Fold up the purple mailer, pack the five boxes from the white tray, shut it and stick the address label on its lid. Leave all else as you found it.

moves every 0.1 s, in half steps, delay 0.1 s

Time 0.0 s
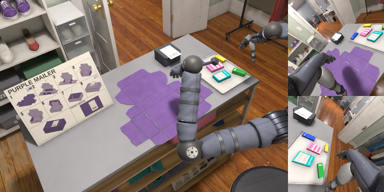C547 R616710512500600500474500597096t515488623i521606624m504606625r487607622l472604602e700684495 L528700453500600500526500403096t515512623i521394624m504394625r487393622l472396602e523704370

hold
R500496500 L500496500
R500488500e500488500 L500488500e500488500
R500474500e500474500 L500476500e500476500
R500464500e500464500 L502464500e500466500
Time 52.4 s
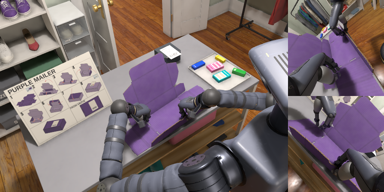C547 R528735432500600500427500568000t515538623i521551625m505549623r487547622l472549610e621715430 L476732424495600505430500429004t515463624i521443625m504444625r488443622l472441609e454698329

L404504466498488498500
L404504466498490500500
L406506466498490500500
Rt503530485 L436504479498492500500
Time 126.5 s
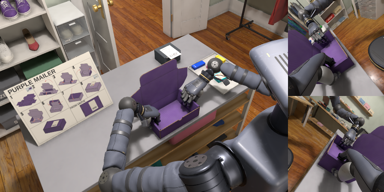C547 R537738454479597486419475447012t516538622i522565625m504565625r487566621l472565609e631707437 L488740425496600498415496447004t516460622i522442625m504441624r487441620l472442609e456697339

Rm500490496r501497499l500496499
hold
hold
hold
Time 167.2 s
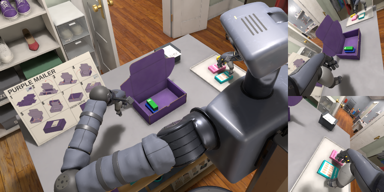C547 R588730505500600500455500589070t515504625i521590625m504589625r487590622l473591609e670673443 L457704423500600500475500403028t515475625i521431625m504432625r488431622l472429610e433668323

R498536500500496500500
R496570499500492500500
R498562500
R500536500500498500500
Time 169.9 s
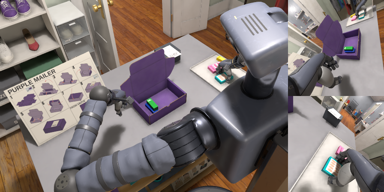C547 R588742505500600500452500588050t516513625i521578625m504577625r488577622l473590609e667679441 L457704423500600500475500403028t515475625i521431625m504432625r488431622l472429610e433668323

R494422499500490500500
R481420493500472500500
R465440487500456500500
R450464483500448500500
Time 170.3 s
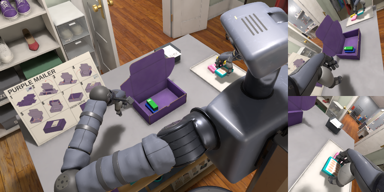C547 R585728504500600500439500579050t516513625i521578625m504577625r488577622l473590609e669672444 L457704423500600500475500403028t515475625i521431625m504432625r488431622l472429610e433668323

R440482481500448500500
R436492479498448500500
R434494479500448500500
R434494479500448500500
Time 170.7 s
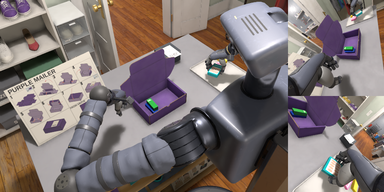C547 R572724500500600500413500549050t516513625i521578625m504577625r488577622l473590609e664675449 L457704423500600500475500403028t515475625i521431625m504432625r488431622l472429610e433668323

R435494477500448500500
R435494477500448502500
R434494479500448502500
R434494479500448500500
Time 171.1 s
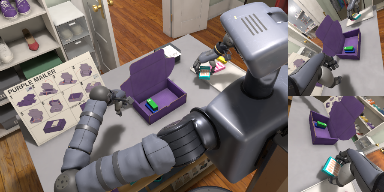C547 R557723495500600500401500511050t516513625i521578625m504577625r488577622l473590609e652681455 L457704423500600500475500403028t515475625i521431625m504432625r488431622l472429610e433668323

R435494477500448500500
R435494477500448500500
R435494477500448500500
R435494475500448500500
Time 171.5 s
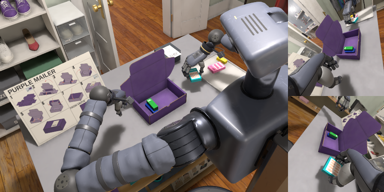C547 R543722490500600500404500471050t516513625i521578625m504577625r488577622l473590609e635685462 L457704423500600500475500403028t515475625i521431625m504432625r488431622l472429610e433668323

R435496471500452500500
R429498462500468500500
R420500450500484500500
R415502444
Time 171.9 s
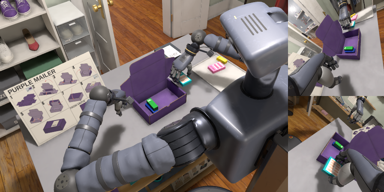C547 R527721482500600500417500444050t516513625i521578625m504577625r488577622l473590609e617686466 L457704423500600500475500403028t515475625i521431625m504432625r488431622l472429610e433668323

R413506443
R421524446
R436548455t499518497m500495499
R463576475e473524480
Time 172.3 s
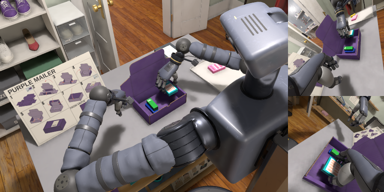C547 R509725470501600500418500443050t516513625i521578625m504577625r488577622l473590609e602689465 L457704423500600500475500403028t515475625i521431625m504432625r488431622l472429610e433668323

R487590490
R500572500
R502540500
R500514500
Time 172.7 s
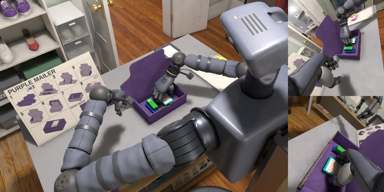C547 R506741468501600500418500443050t515513624i521578625m504577625r488577622l473590609e598695460 L457704423500600500474500403028t515475625i521431625m504432625r488431622l472429610e433668323

R500504498
hold
R502500500
hold
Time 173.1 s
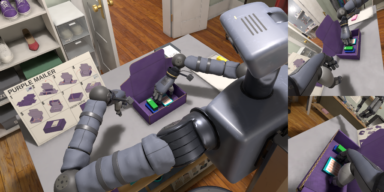C547 R506743468500600500418500443050t515513624i521578625m504577625r488577622l473590609e598695460 L457704423500600500475500403028t515475625i521431625m504432625r488431622l472429610e433668323

hold
R500500500500498500500t500509499i500495499m500497499r500498500
Rt500501500i500499500m500499500r500499500
Rt500499500i500502500m500502500r500502500l500501499
